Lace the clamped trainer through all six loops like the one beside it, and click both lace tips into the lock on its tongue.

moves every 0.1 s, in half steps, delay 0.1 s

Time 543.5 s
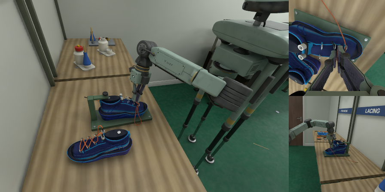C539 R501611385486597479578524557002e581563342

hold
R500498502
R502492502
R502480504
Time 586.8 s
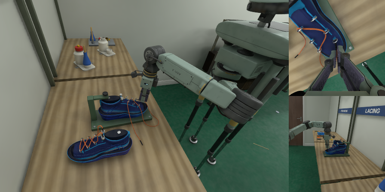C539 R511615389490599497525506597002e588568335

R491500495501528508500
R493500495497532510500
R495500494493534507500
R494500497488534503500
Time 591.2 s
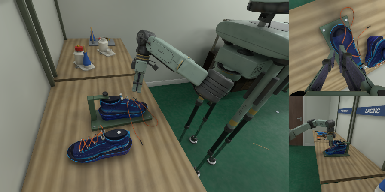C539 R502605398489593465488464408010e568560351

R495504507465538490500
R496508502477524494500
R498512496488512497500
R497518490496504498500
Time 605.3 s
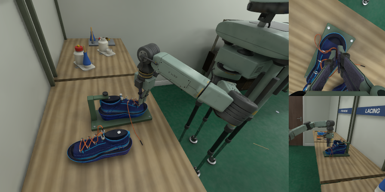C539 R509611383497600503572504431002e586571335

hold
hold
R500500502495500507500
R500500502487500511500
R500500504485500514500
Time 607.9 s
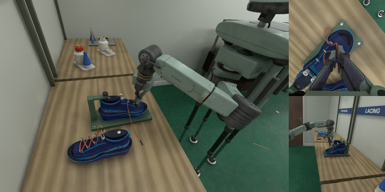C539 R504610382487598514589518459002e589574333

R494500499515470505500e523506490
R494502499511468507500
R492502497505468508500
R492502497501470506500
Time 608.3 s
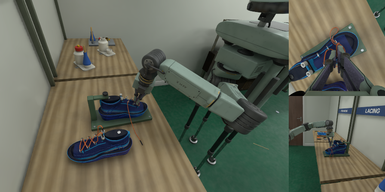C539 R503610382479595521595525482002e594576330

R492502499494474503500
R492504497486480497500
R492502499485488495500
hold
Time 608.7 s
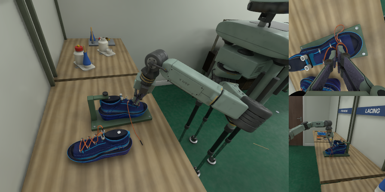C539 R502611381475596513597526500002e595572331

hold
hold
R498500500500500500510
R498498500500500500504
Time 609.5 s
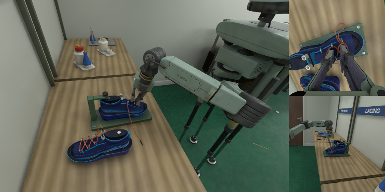C539 R502610381475596509597525501016e594570332

R506462497
R506468497500498498500
R506480495501486494500
R503492492505468489500
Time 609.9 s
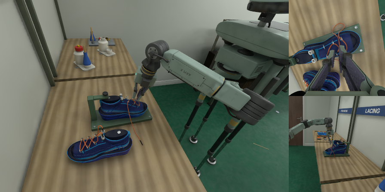C539 R503603381476597509597524502010e595566333

R503498490506444483500e481494510
R503500486508422477500e473490515
R503500486505408475500e476474521
R502498484503396476500e474482519
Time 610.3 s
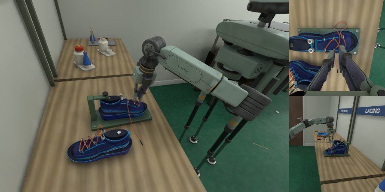C539 R504602378484599506591512539010e591564336

R503500486502396480500e478484518
R502502484500396484500e488476517
R503500486501404490500e495492507
R503498486504414500500e506504495
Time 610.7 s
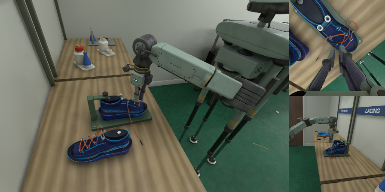C539 R504602375498600501539500592010e587559340

R503502486511418507500e524516481
R503502488518414516500e541532468
R501502488528412521500
R501502488537416522500
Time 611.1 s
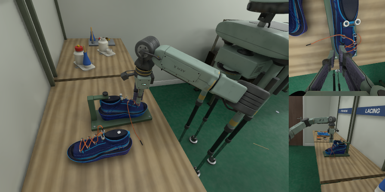C539 R505602372491599506476492597010e592562336

R501502488545422523500
R499504490548430521500
R499504490546440519500
R499506492542454514500
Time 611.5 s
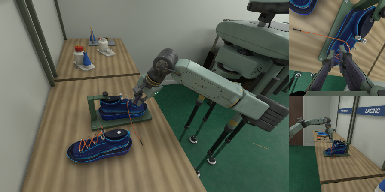C539 R505602370466591524432459561010e608570329

R497508494531470511500
R494510497519484506500
R490516503506494501500
R487524509502498500500
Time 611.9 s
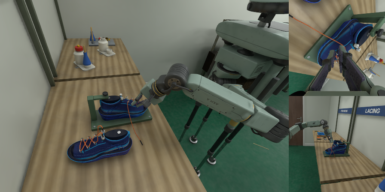C539 R504604368452581534424442531010e618578326

R487522509
R492512505
hold
hold
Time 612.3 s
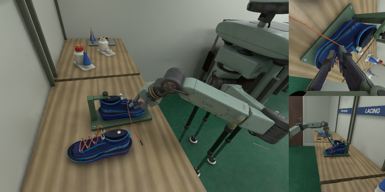C539 R502608370452581534424442530010e616580326

R496506504502494498500
R493514509506490495500
R491516511506492497500
R491514509
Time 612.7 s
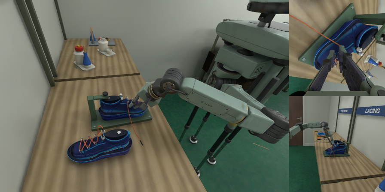C539 R501609371452581534422443526010e615579326

R492512505500498500500
R494510503
R496506502
hold
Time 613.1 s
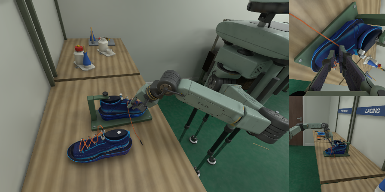C539 R499612372451581534421443524010e614580326

hold
R500498500500500500490
hold
hold
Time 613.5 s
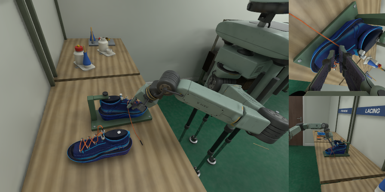C539 R499612372451581533421443524009e614580326

hold
hold
hold
hold
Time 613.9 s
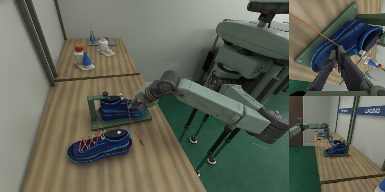C539 R499612372452581533421443524003e614580326

hold
R495498494
R493496487
R490490477497498494500
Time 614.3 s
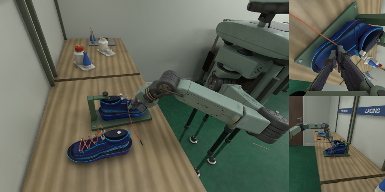C539 R499612372452581534421443524003e614580326

R491488473490498483500
R497490474476496466500
R499490474467494451500e412416543
R498486480462494444500e387436552
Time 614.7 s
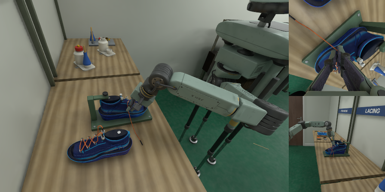C539 R498610366466591523412461528003e607572328

R499486488464494445500e387452558
R505490489474496463500
R517492488484498482500
R542498477493500493500
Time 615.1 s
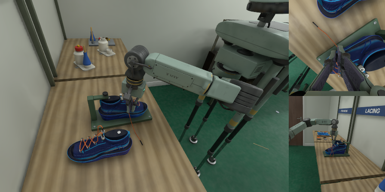C539 R498607363498600502404497529002e587561339

R565502465
R574500456
R575498450
R568496443
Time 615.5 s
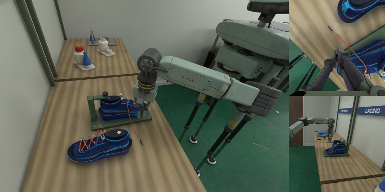C539 R512607355499600500404499529002e598559335

R563492433
R559488429
R559486425
R555488430
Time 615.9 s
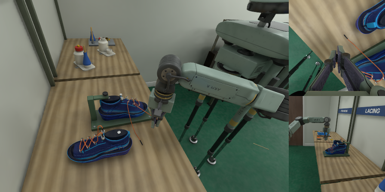C539 R526605341499600501404499529002e613560332

R550488436
R546488443
R541490449
R532496462498498498500
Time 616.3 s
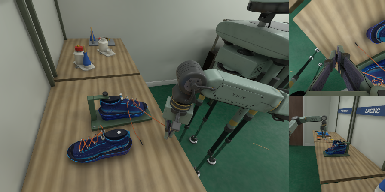C539 R536603328499600501404499529002e624561331

R520508480500490498500
R501546512500460500500e508512495
R486588538500428500500
R481606544500414500500e495524490
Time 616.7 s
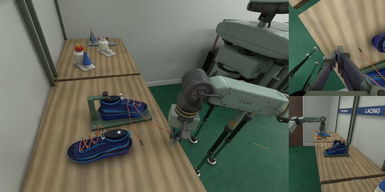C539 R539609327500600500400500509002e628562331

R484600538500416500500e490544483
R491590527500424500500e492542485
R494574517500440502500
R504552500500464502500
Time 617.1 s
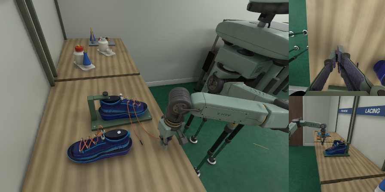C539 R536630333500600500412500452002e626569328

R512528485
R510512485
R503502494500500500518
hold
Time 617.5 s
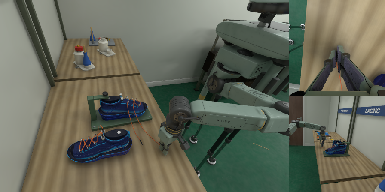C539 R538636332499600500417500444002e628572328

hold
hold
hold
hold
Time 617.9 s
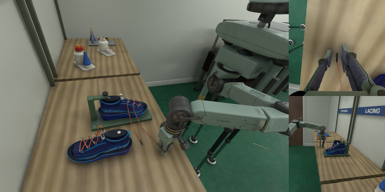C539 R538636332500600500417500444024e628572328

R500498502
R497484506
R491470513
R477474531
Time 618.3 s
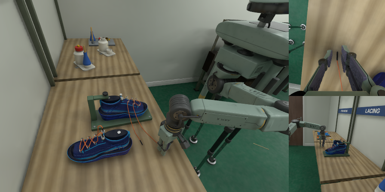C539 R537633332500600500417500444024e628571328

R470486543
R477496533
hold
hold
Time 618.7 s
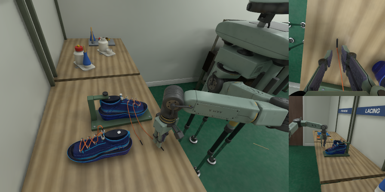C539 R532631339500600500417500444024e623568329

hold
R500514500502502500500
R500528500
R500530500500502500500
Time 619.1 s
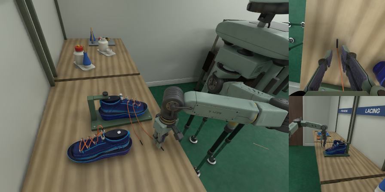C539 R533633339500600501417500444024e622569328

R500522500
R500514500
R500510500500500500486
R500514500
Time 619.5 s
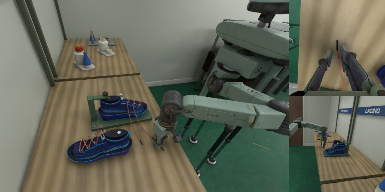C539 R533636339500600500417500445024e622571328

R500516500500500500490
R498516500500500500490
R498516498500500500492
R498516498500500500493
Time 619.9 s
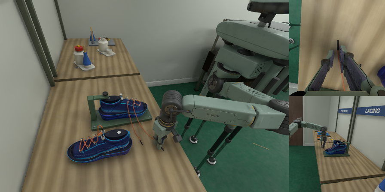C539 R533636339500600500417500445013e622571328

R498514498500500500488
hold
hold
hold
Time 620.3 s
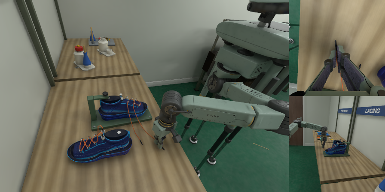C539 R533636339500600500416500445002e622571328

hold
R500512500
hold
hold
R500494500
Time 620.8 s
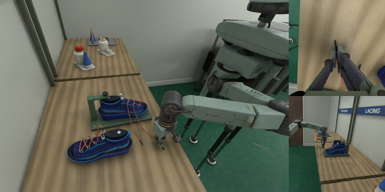C539 R532636339500600500416500445002e622571328

R500476500
R494462501500508500500
R488460503500518500500
R475466507500536500500
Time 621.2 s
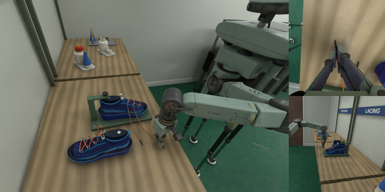C539 R532632339500600500415500447002e622569328

R461470510500556500500
R449472511500576500500
R443472514500590500500e438520499
R438472519500602502500
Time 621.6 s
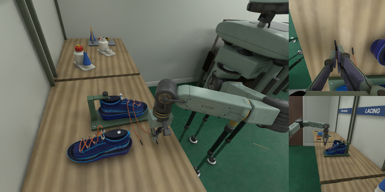C539 R524625341500600500401500484002e614569329

R436474523500610502500
R438476525498612500500
R444476526498612500500
R453474527498610502500
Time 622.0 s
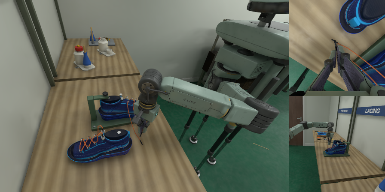C539 R511619346500600501420500559002e598573330

R461474528500608502500
R473474529500602502500
R481472528500598500500e475488515
R489468527500598500500e484476516
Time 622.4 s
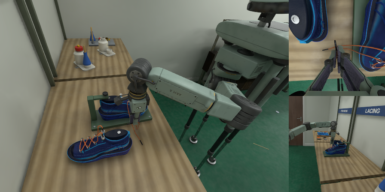C539 R502613352500600500486500599002e588573333

R491466527500602500500e483482514
R493468527500602502500
R493470527500598500500
R493474529500590500500e481492512
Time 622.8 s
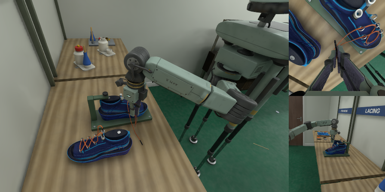C539 R500606357499600500556500583002e585570336

R493478533500580500500e488476515
R492488537500562500500e488478515
R490494543500548500500e479496512
R485500552500538500500
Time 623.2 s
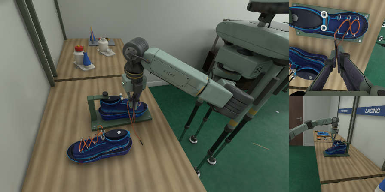C539 R498602364500600500593500538002e581567339

R484504560500528502500
R488506558502514502500
R491506551508498503500
R496506543523470508500
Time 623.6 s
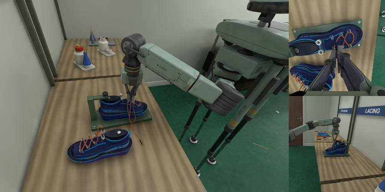C539 R495602376499600501599500517002e575567342

R502508536534444513500
R508506523532430513500
R513504511525428511500
R516504502518426514500e563518465
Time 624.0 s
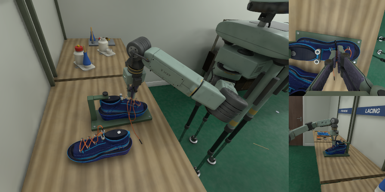C539 R496604384489598517587502550002e581572337

R520504496514426519500
R520506496511430511500
R522506500510436501500
R522512502497444486500
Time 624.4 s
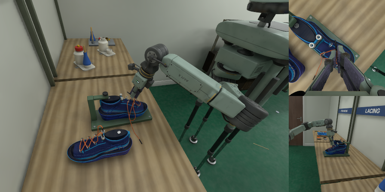C539 R499605384468594516548501588002e594573331

R520514502483452472500e463452530
R508510503474472463500e422466544
R492508501476492462500e415474549
R490504501483500476500e440480539
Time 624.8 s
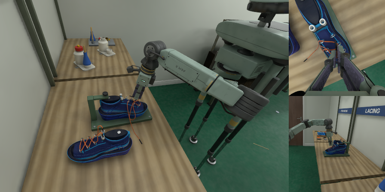C539 R503607384482598498517505598002e588565336

hold
hold
hold
hold
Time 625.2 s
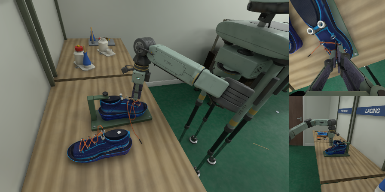C539 R502608384492599491518511598002e581562341

hold
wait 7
R498500496
R495500494500500498500
R493500495
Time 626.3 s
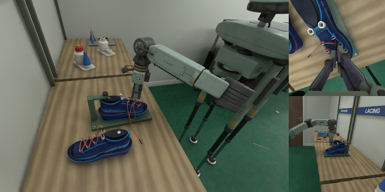C539 R502608384492599491518510598002e581562341

R492500499
R490500501496504498500
R490500501492508497500
R492498499487510495500
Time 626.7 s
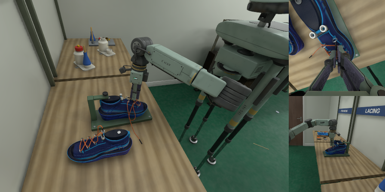C539 R500608384494599489520512597002e579562342

R492498497485512495500
R494498497485518495500
R494500499483522496500
R496500498481526496500
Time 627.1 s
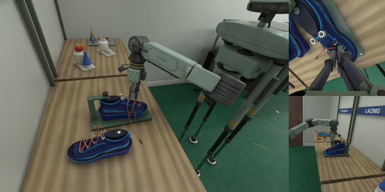C539 R498607383496598480532521593002e576560346

R496498498479528496500
R496498498482528498500
R496500498482526498500
R496500498484526502500
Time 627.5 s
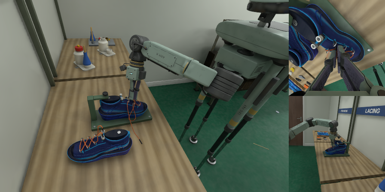C539 R497607383492594467550532580002e574557348

R494498499488524505500
R496498498495520509500
R496500500501516514500e517524474
R496502500504510520500e516544464
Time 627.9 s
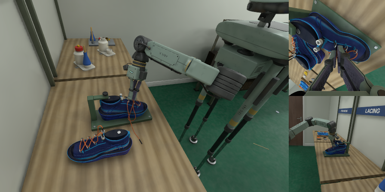C539 R496607382482591462561540568002e575556348

R496502500506506521500
R496500502506502517500
R498500502503500512500
R498500502
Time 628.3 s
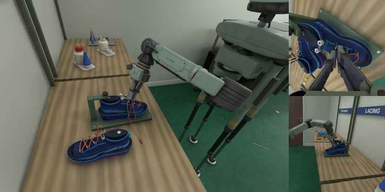C539 R496607383468589466557546568002e580563342

R498500500500500502500
hold
hold
hold
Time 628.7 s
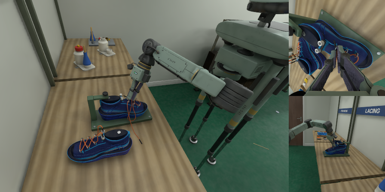C539 R495607383467588467557547568002e580563341

hold
R500500500500500500510
R500500500500500500504
R500498500
R502492504
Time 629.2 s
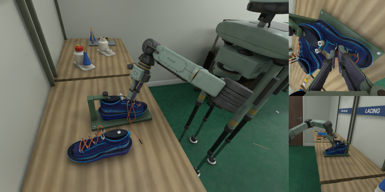C539 R495607383467588467557547568010e580563341

R507478507
R511464509
R509460509
R505472508500504496500
